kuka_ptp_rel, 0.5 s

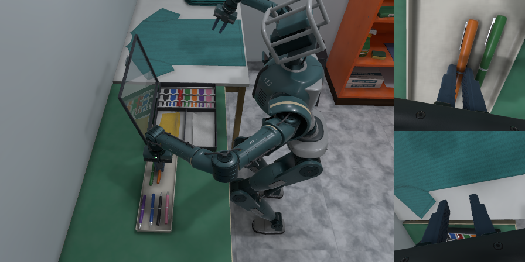R joints 103 97 -74 118 94 -96 -69, 361 -451 208, 39 -1 -92, -92 -1 -39, 30. L joints 96 52 -104 85 94 -80 -53, 519 323 18, 1 0 -100, 100 8 1, 10. Torso joints 265. Base. Camera 262 1089 1148, 9 -66 -75, -99 -13 0

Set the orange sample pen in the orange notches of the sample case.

L: PTP_REL {A1 6.07, A2 -0.52, A3 1.19, A4 9.66, A5 -0.65, A6 -1.81, A7 10.96}
L: GRIP(0.3)
